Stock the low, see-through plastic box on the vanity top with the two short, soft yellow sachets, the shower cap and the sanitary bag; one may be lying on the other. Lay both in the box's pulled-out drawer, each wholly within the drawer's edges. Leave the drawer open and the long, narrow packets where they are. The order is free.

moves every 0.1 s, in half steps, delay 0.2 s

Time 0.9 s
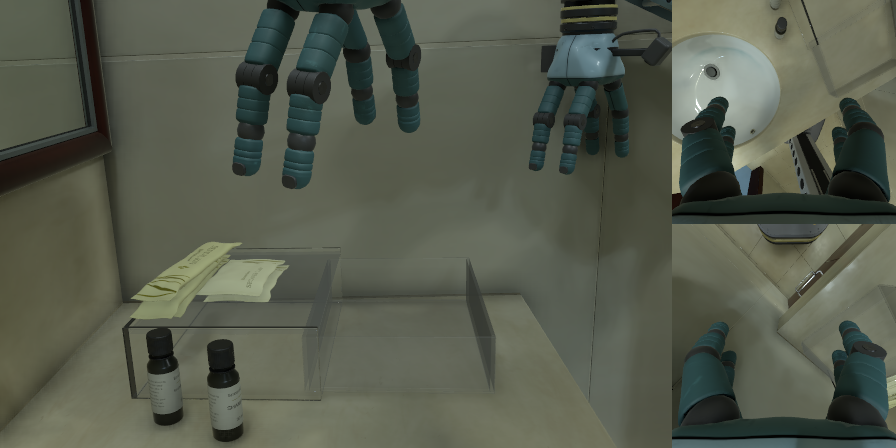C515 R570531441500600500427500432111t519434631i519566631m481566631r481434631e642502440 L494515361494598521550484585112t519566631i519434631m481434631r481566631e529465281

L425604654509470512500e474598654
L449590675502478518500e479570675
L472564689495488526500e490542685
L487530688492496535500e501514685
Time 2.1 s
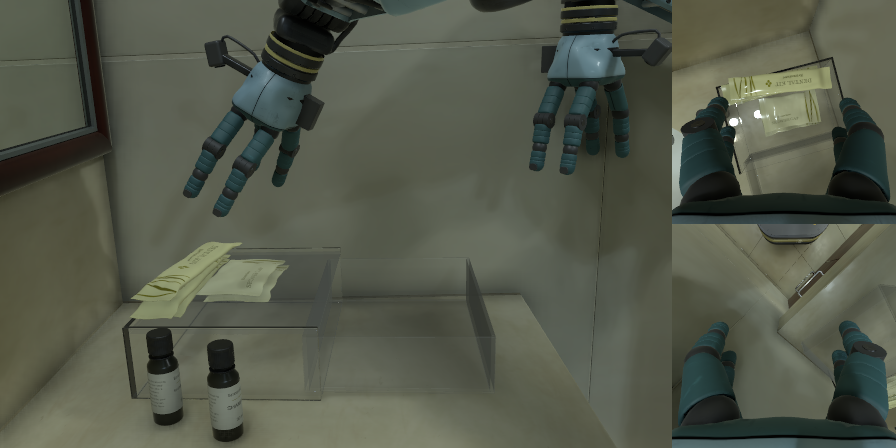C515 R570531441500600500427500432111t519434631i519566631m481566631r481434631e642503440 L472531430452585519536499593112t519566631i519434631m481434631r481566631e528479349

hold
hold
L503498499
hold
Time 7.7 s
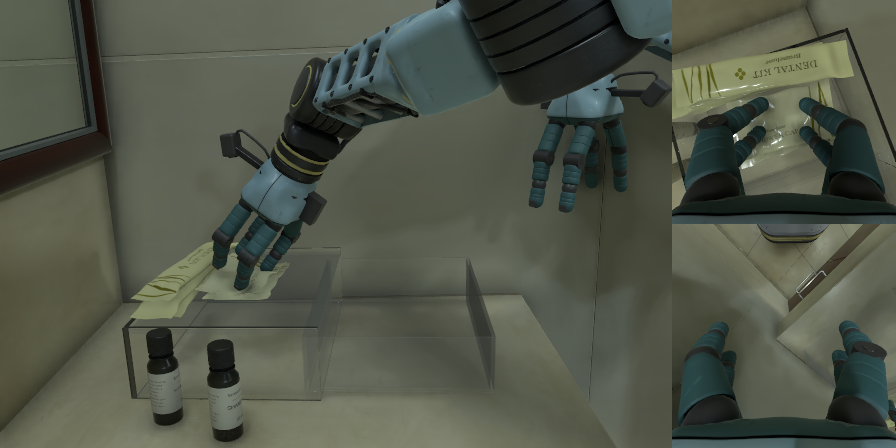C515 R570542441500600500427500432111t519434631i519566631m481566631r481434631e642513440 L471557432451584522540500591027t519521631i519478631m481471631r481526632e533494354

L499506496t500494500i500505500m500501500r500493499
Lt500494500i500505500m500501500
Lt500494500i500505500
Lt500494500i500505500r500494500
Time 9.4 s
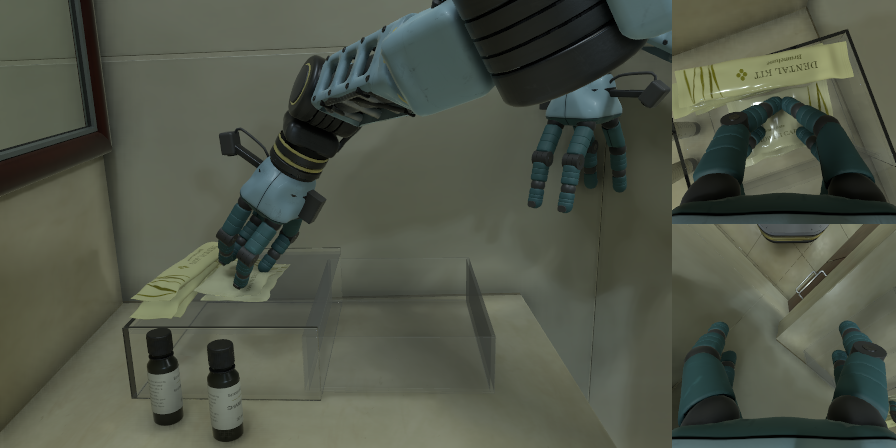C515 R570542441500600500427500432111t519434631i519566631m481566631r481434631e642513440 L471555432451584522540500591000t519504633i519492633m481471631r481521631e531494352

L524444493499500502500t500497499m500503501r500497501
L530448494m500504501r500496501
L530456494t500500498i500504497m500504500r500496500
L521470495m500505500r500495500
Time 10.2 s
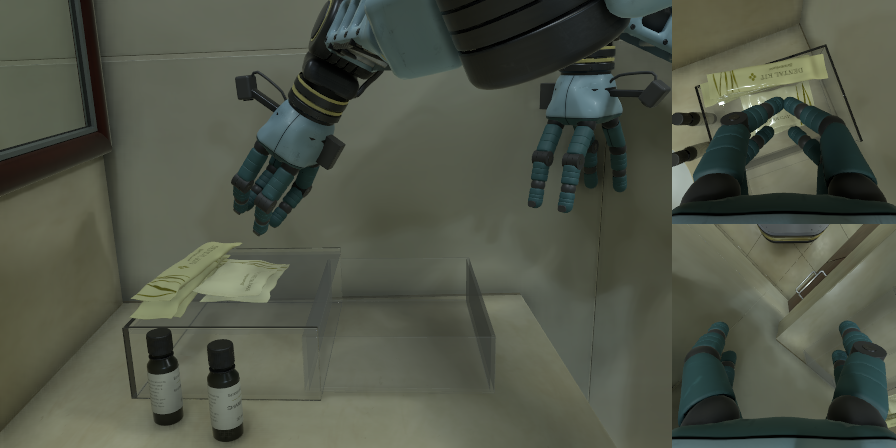C515 R570542441500600500427500432111t519434631i519566631m481566631r481434631e642513440 L476542431450584522540500591000t519506632i519493632m481482631r481511631e527491346

Li500503499m500505500r500495500
Lm500505500
Lm500505500
L505498498m500505500
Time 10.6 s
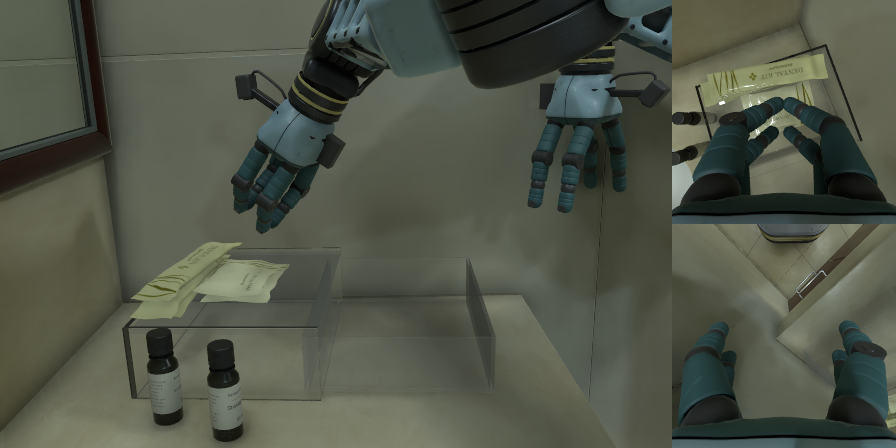C515 R570542441500600500427500432111t519434631i519566631m481566631r481434631e642513440 L476542431450584522540500591000t519506632i519493632m481488631r481506631e527491346

Lm500505500
Lm500502499r500498499
Lt500495498i500508497m500505497r500494497
Lm500505497
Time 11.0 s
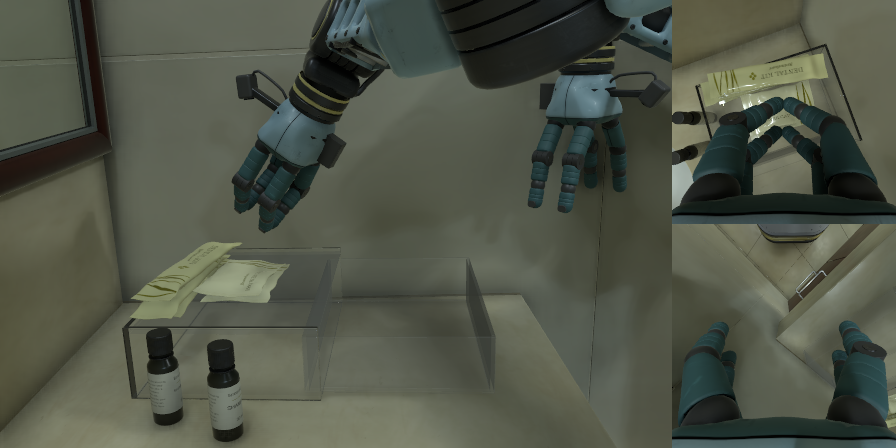C515 R570542441500600500427500432111t519434631i519566631m481566631r481434631e642513440 L477542431450584522540500591000t519506632i519493632m481491632r481505632e527491345

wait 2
L500504500t500499499i500504498m500502499r500498499
L496510499t500510500i500492499m500492500r500510500
L494516500t500522500i500479500m500481501r500522501
L492518499t500524499i500475499m500478500r500526500
L492518499i500480500r500520500
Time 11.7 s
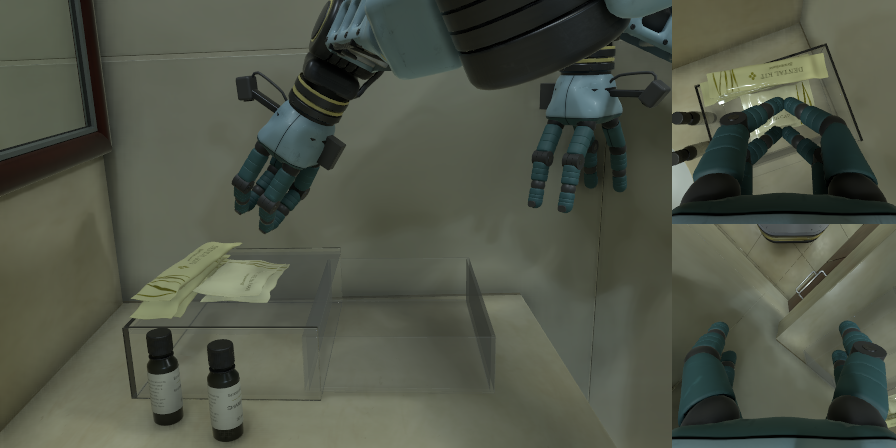C515 R570542441500600500427500432111t519434631i519566631m481566631r481434631e642513440 L476543431450584522541500591002t519510631i519491631m481489631r481508631e527491346

L492518499t500508499i500490499
L492518499
L492518499
L492518499
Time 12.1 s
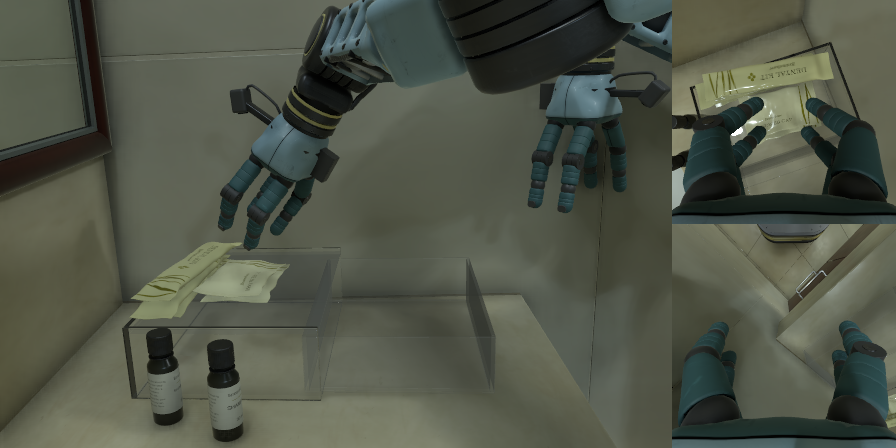C515 R570542441500600500427500432111t519434631i519566631m481566631r481434631e642513440 L474546431450584522540500591045t519531631i519470631m481470631r481530631e528492347

L494518500
L494518500
L494518498
L492518497
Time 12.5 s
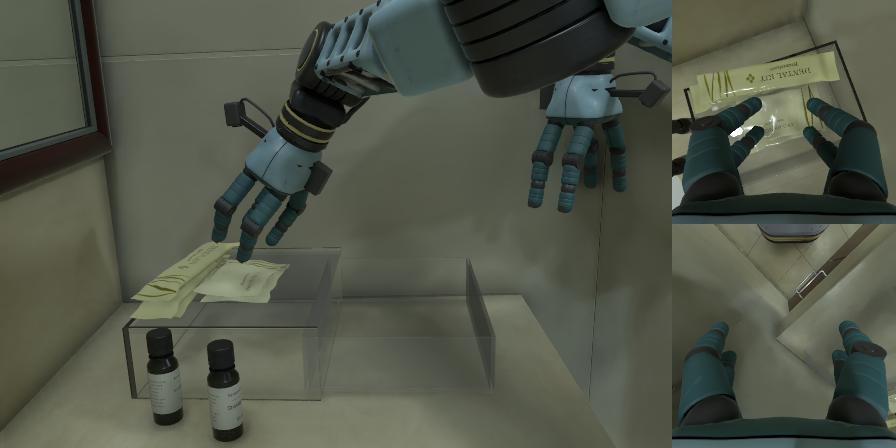C515 R570542441500600500427500432111t519434631i519566631m481566631r481434631e642513440 L472550431450584522540500591045t519531631i519469631m481469631r481531631e529493349

L494518498
L496520499
L498520499
L501522498
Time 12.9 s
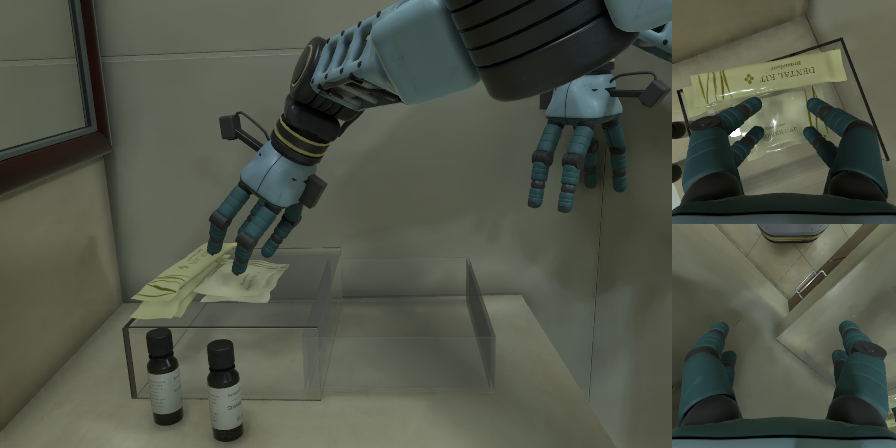C515 R570542441500600500427500432111t519434631i519566631m481566631r481434631e642513440 L471553431450584522540500591045t519531631i519469631m481469631r481531631e531493351

L503520499
L503514497
L503506497
L503502497
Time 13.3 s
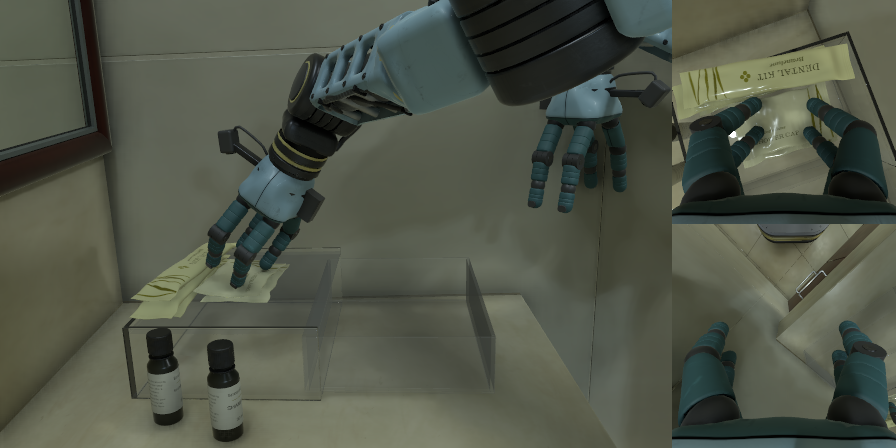C515 R570542441500600500427500432111t519434631i519566631m481566631r481434631e642513440 L470557432450584522540500591045t519531631i519469631m481469631r481531631e532494352

hold
hold
hold
hold
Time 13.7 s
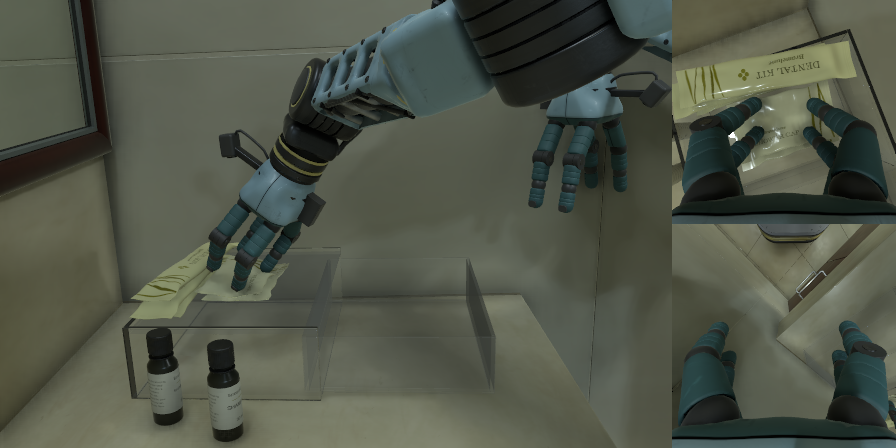C515 R570542441500600500427500432111t519434631i519566631m481566631r481434631e642513440 L471557432450584522541500591045t519531631i519469631m481469631r481531631e532494353

hold
hold
Lm500500501
Lr500501500
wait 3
Lt500496500i500505500m500505500r500496500
Lr500495500
Lt500496500m500505500
Lt500496500i500505500m500505499r500495500
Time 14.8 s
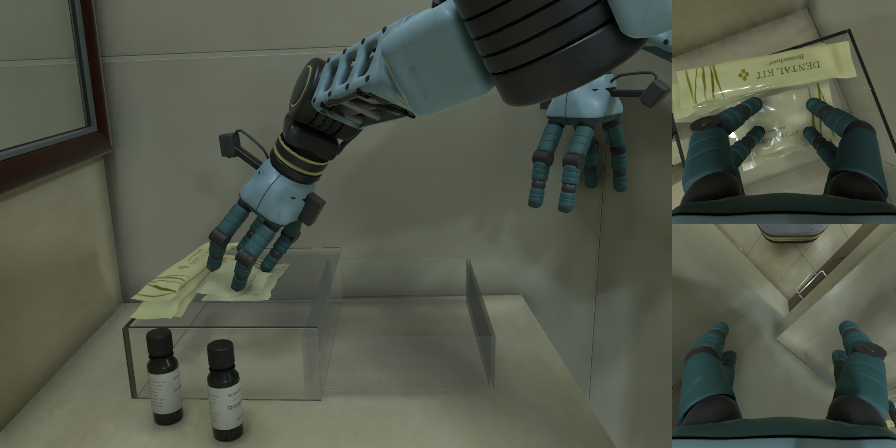C515 R570542441500600500427500432111t519434631i519566631m481566631r481434631e642513440 L471557431450584522540501591040t519529631i519472631m481470631r481529631e532494353

Lt500496500i500505500m500505499r500495500
Lt500496500i500505500m500505500
Lt500496500i500505500m500505500r500495500
Lt500496500i500505500r500495500
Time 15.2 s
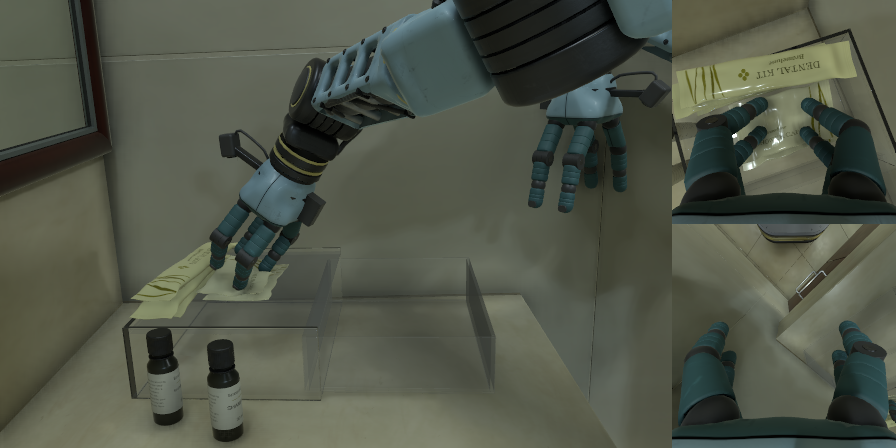C515 R570542441500600500427500432111t519434631i519566631m481566631r481434631e642513440 L471557432450584522541500591031t519524631i519477631m481473631r481526631e532494353

Lt500496500i500505500m500505500r500495500
Lt500496500i500504500m500501500r500495500
Lt500496500i500504500r500495500
Lt500496501i500504501r500494500
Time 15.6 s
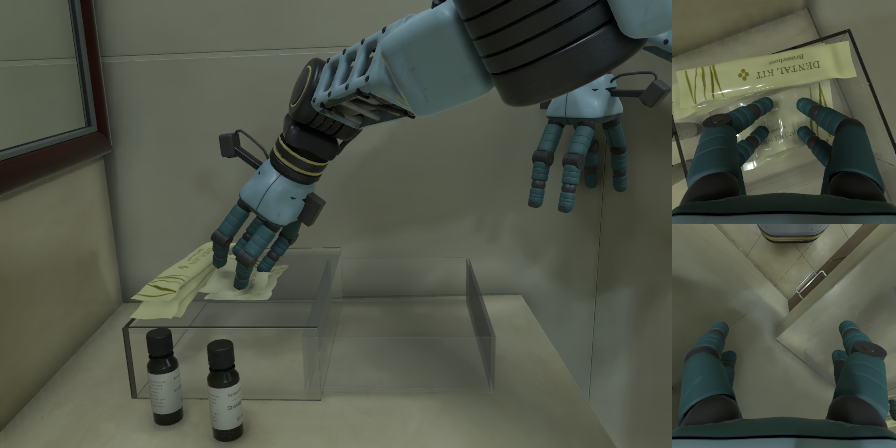C515 R570542441500600500427500432111t519434631i519566631m481566631r481434631e642513440 L471557432450584522541500591021t519519631i519482631m481474631r481523631e532494353

Lt500496501i500504501r500494500
Lt500496500i500505500r500494499
Lt500494500i500506500m500501500r500493500
L501502496500500500500t500494500i500506500
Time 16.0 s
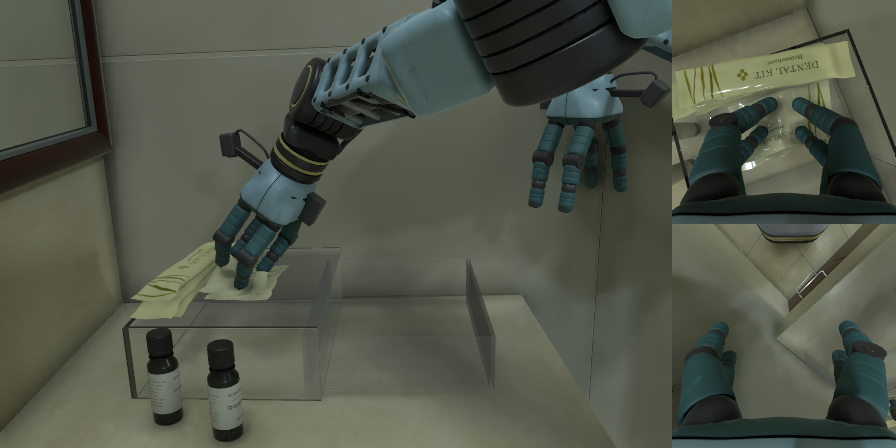C515 R570542441500600500427500432111t519434631i519566631m481566631r481434631e642513440 L471557432450584522541500591013t519515631i519486632m481473631r481521632e532494353

Lt500495500i500506500r500494500
Lt500494500i500506500r500493499
Lt500494500i500506500r500492499
Lt500494500i500506500r500492499
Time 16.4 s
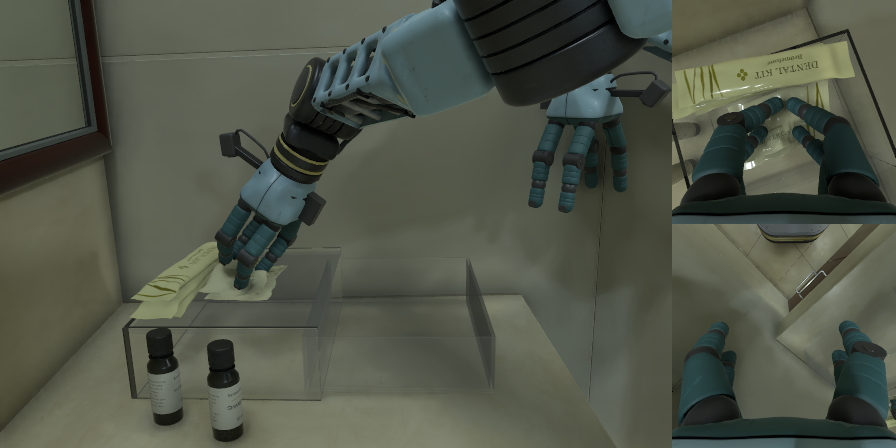C515 R570542441500600500427500432111t519434631i519566631m481566631r481434631e642513440 L471557432450584522541500591000t519509631i519492632m481473631r481517632e532494353

Lt500494499i500506499r500493499
Lt500494499r500493499
Lr500493499
Lr500493499
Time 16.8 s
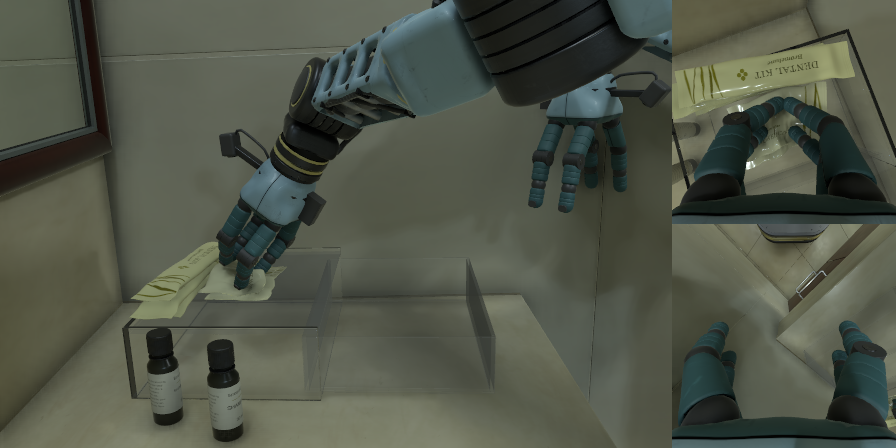C515 R570542441500600500427500432111t519434631i519566631m481566631r481434631e642513440 L471557432450584522541500591000t519506632i519493633m481473631r481513632e532494353

Lr500493499
Lt500495498r500493499
Lr500493499
Lr500493499
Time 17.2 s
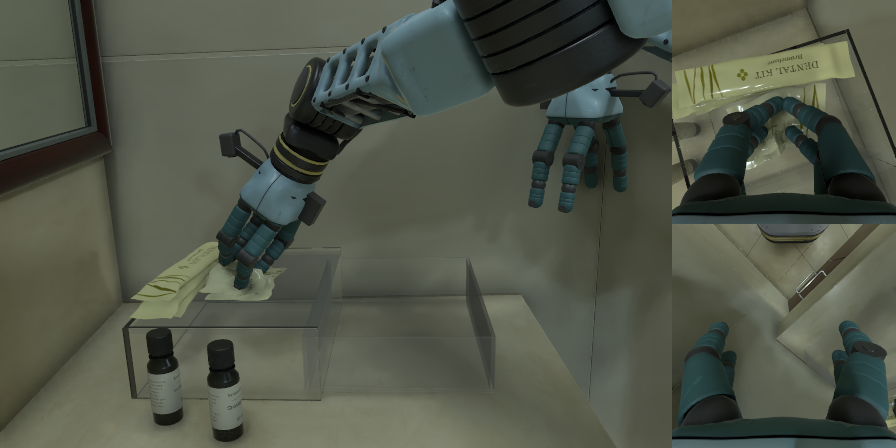C515 R570542441500600500427500432111t519434631i519566631m481566631r481434631e642513440 L471557432450584522541500591000t519505633i519493634m481473631r481508632e532494353

Lt500494497i500508496m500503499r500496498
Lt500491496i500513494m500509498r500492496
Lt500488494i500518491m500514496r500488493
L501502496t500487494i500520490m500515496r500487493
hold
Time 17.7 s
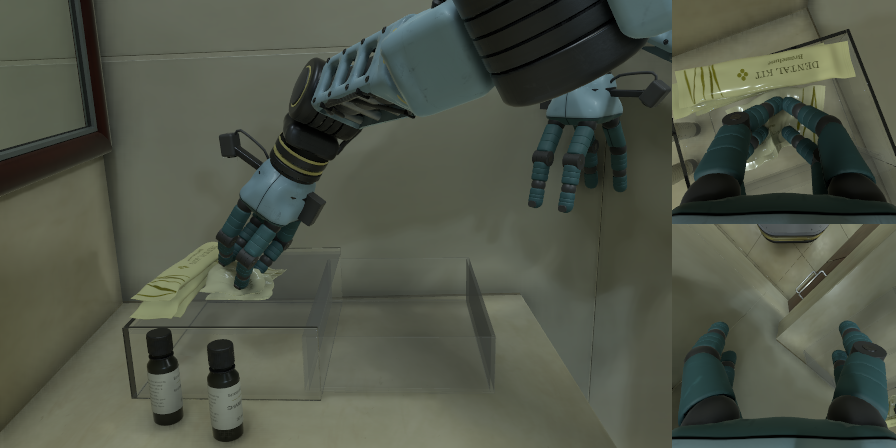C515 R570542441500600500427500432111t519434631i519566631m481566631r481434631e642513440 L470558432450584522541500591000t519504632i519493633m481476631r481503630e532494353

Lr500492496
hold
hold
hold
hold
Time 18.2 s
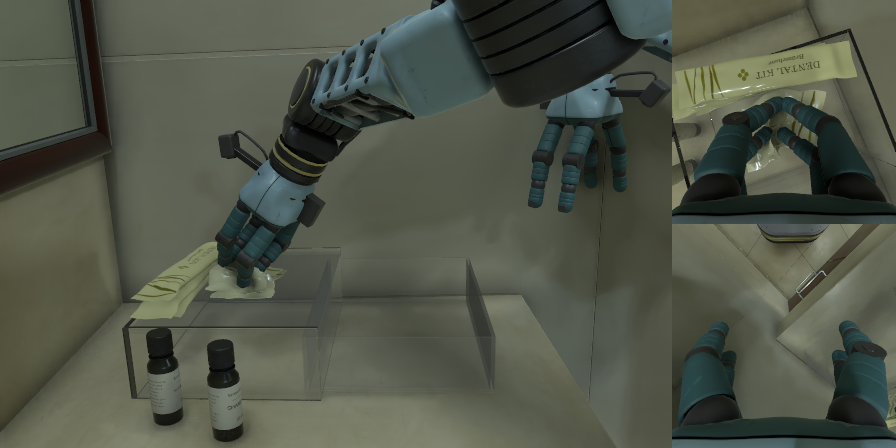C515 R570542441500600500427500432111t519434631i519566631m481566631r481434631e642513440 L470558432450584522541500591000t519504632i519493633m481480630r481499629e532494353

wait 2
L503498497
hold
L503496497
hold
L503498499
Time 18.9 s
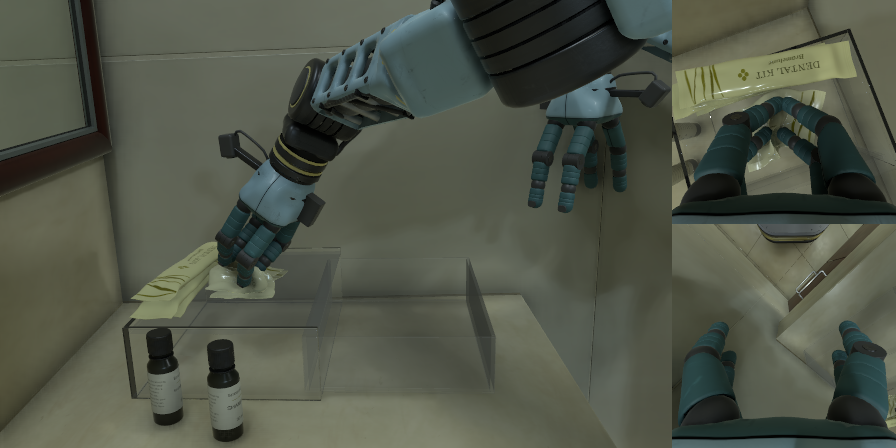C515 R570542441500600500427500432111t519434631i519566631m481566631r481434631e642513440 L470558432450584522541500591000t519504632i519493633m481480630r481499629e532494352

Lm500508498
hold
hold
hold
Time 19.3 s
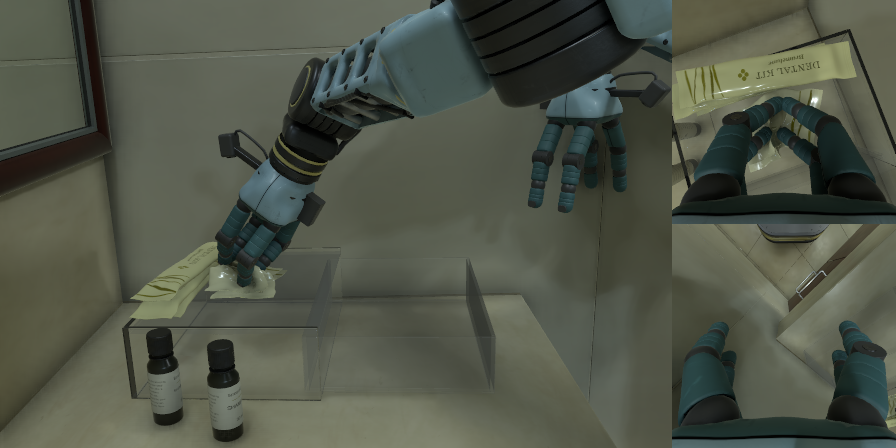C515 R570542441500600500427500432111t519434631i519566631m481566631r481434631e642513440 L470557432450584522541500591000t519504632i519493633m481480630r481499628e532494353

hold
hold
hold
hold
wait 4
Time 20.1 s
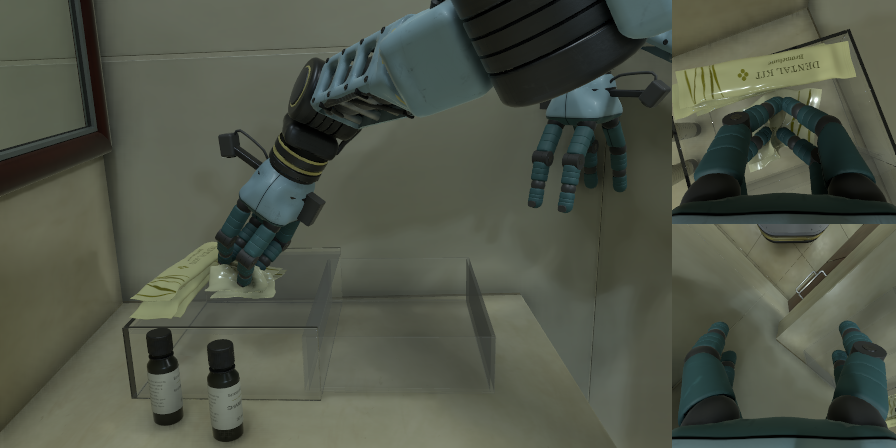C515 R570542441500600500427500432111t519434631i519566631m481566631r481434631e642513440 L470557432450584522541500591000t519504632i519493633m481480630r481499628e532494353

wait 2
L503486497
L505474498
L505464498
L507460498
L508460496
L510460495
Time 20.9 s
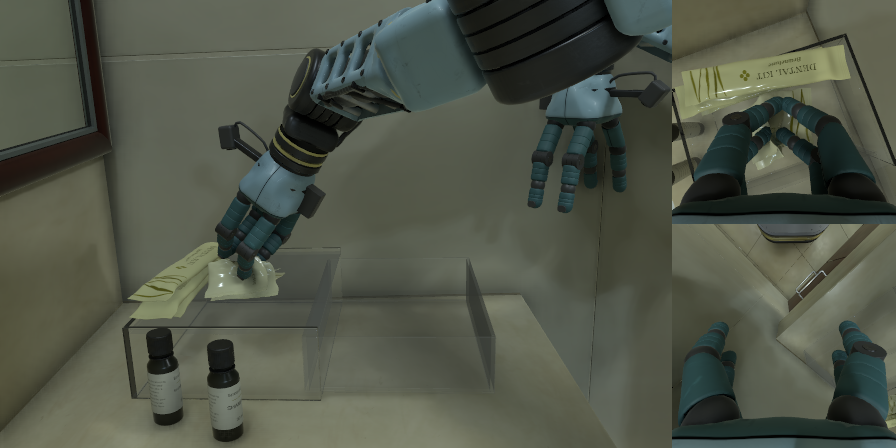C515 R570542441500600500427500432111t519434631i519566631m481566631r481434631e642513440 L471554432450584522541500591000t519504632i519493633m481481630r481499628e530493350

L517456495
L524454493
L530454494
L528458493
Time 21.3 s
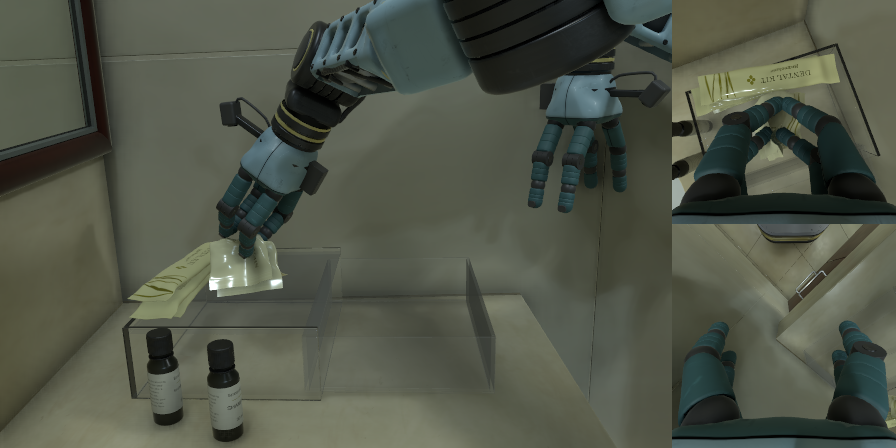C515 R570542441500600500427500432111t519434631i519566631m481566631r481434631e642513440 L472547431450584522541500591000t519504632i519493633m481481630r481498628e528491347

L521472495
hold
hold
hold
